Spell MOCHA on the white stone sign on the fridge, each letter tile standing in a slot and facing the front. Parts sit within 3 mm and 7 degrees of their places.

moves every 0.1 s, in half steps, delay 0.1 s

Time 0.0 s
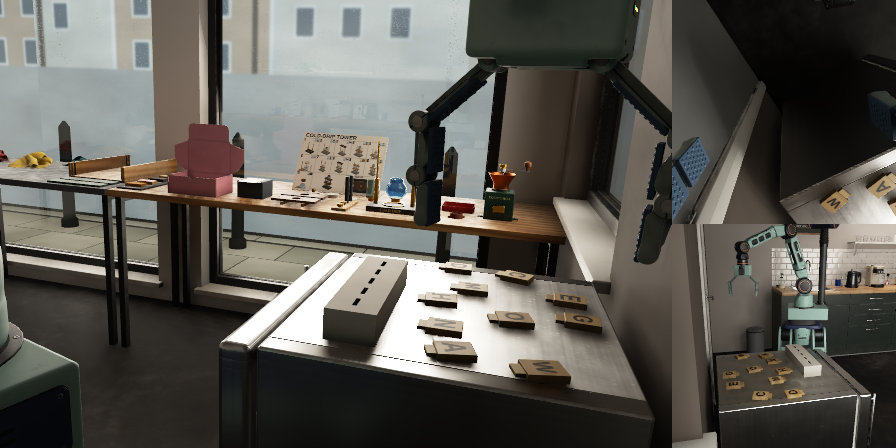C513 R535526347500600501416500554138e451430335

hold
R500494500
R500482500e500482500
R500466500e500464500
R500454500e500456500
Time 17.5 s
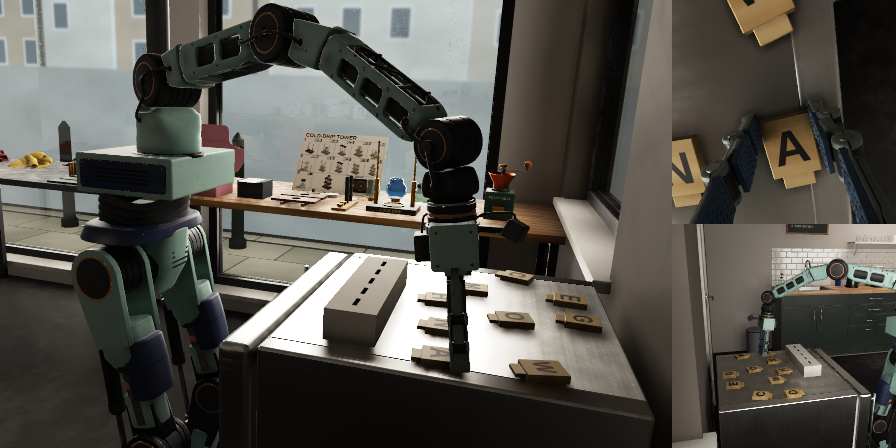C513 R548585431514599498482500402044e480481488

R493458504499506494500
R489456508498510488500e472426504
R483458511495514482500
R478458514494518476500
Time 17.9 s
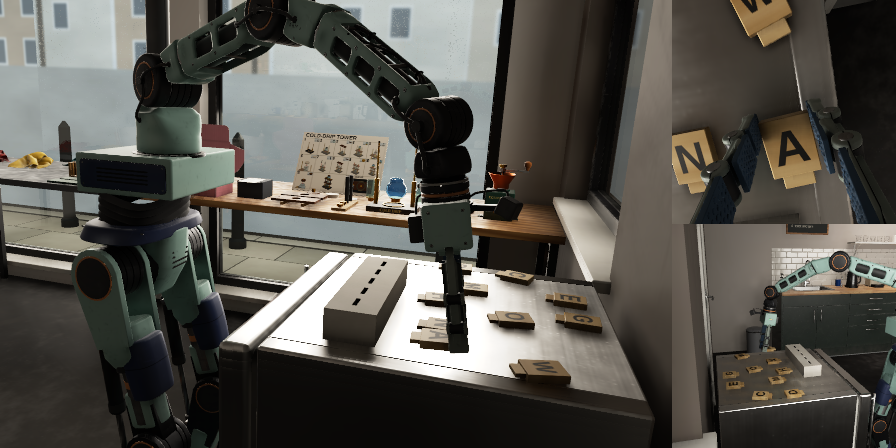C513 R546578432519598496478500402044e476470489

R474460519490522469500
R469462522485524465500
R465466524484524463500
R465470524483522464500
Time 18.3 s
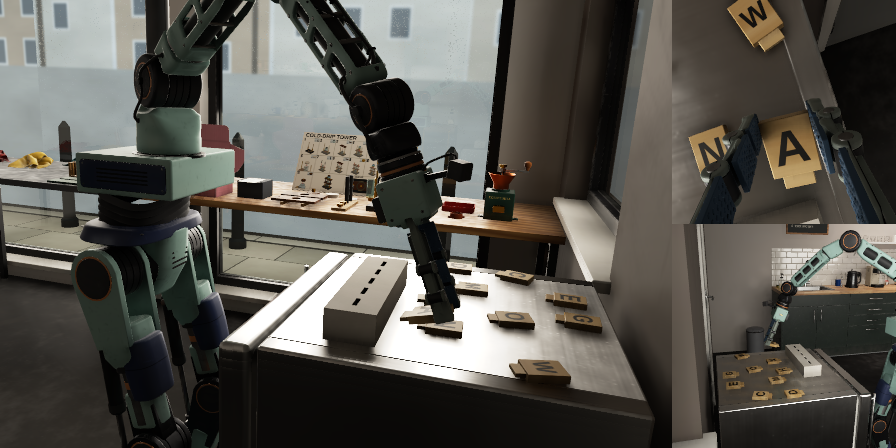C513 R541569435539591483462498407044e464449492

R465474524482518467500
R465474524482514467500e396494448
R463472525477510462500e392516436
R463472527475506459500e399538432
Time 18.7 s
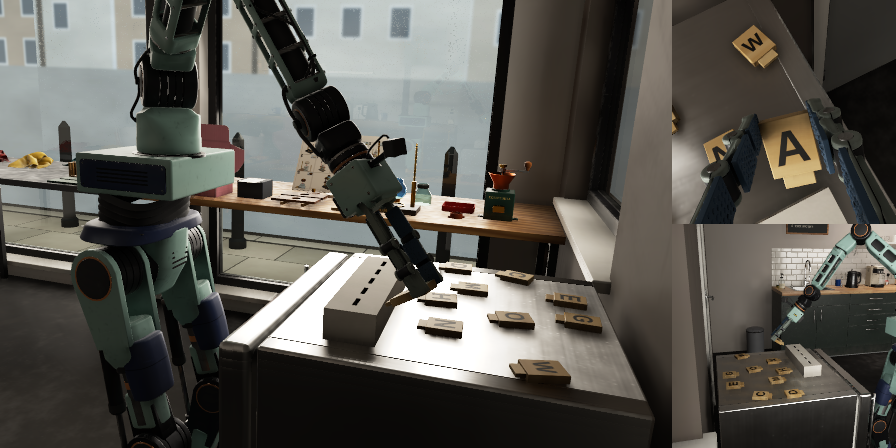C513 R533563440556574464448497414044e443441486

R461472528473500455500e405560431
R458474528475494454500e412580432
R460480527475488454500e413594433
R461486524475484454500e416610439
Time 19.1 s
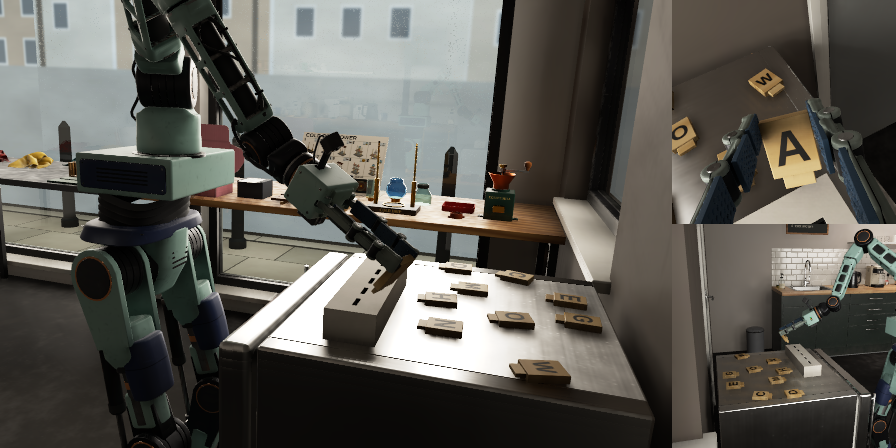C513 R523556446574545451446497416044e423451472

R461492521478480455500e419616451
R465496519480476456500e423612464
R467502518483476461500e439602476
R467508518488476466500e454592487
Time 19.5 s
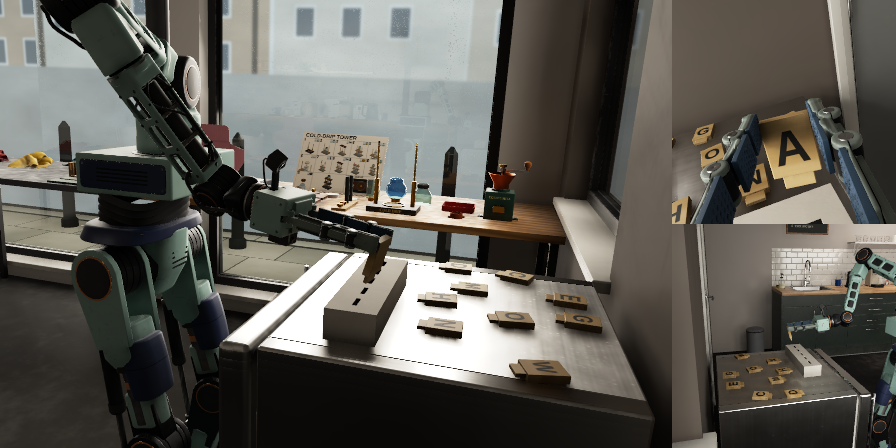C513 R515553451590510458457499409044e405474462

R468514517491480471500e470578491
R470518516493484479500
R482524512496490489500
R490528508
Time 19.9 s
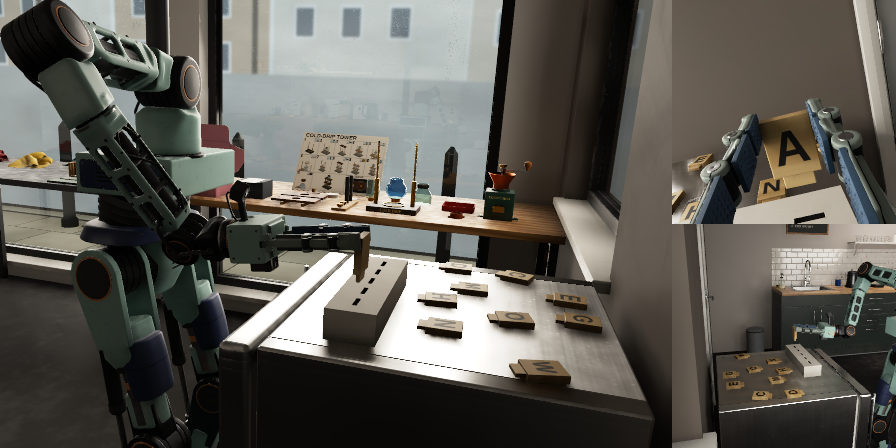C513 R508555454595486471471500404044e398489460

R497518504
hold
hold
hold
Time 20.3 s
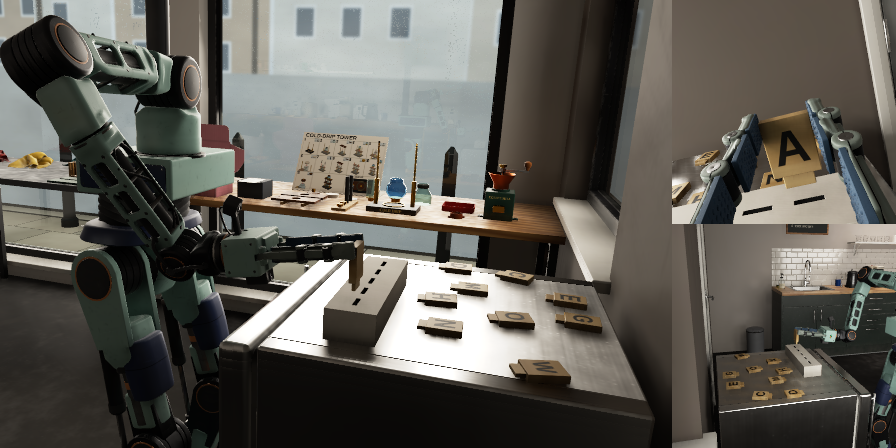C513 R507559455595484473473500404044e398494459

R502502499
R504504495
R503508494
R502510495
R501510497501502502500
